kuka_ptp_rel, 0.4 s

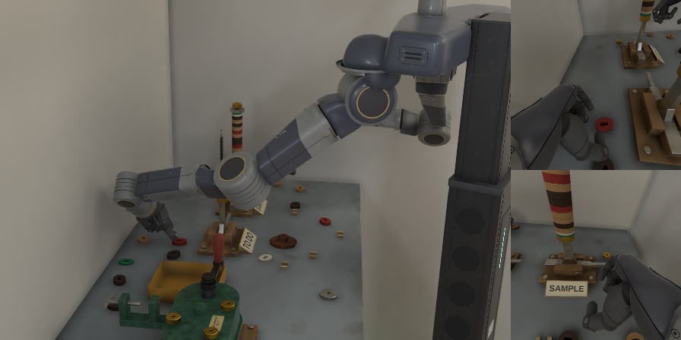R joints 73 42 -91 94 60 -49 20, 500 -164 79, -5 50 -87, 100 9 -1, 25, tips 16 19 107, 16 74 107, 6 44 74, -10 41 66, -21 39 59. L joints 36 57 -67 31 102 -73 -54, 567 226 30, -34 -36 -87, -73 68 1, 25, tips 16 -19 107, 17 -74 108, 7 -43 74, -10 -41 66, -21 -40 59. Torso joints 608. Base. Camera -433 1482 782, 49 -80 -34, -85 -52 1

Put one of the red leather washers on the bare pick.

R: PTP_REL {A1 -0.05, A2 0.01, A3 0.03, A4 -0.06, A5 0.03, A6 0.01, A7 -0.01}
R: GRIP(24.4)
L: PTP_REL {A1 -0.14, A2 -0.77, A3 0.38, A4 -0.44, A5 0.12, A6 0.30, A7 -1.01}
L: GRIP(25.1)
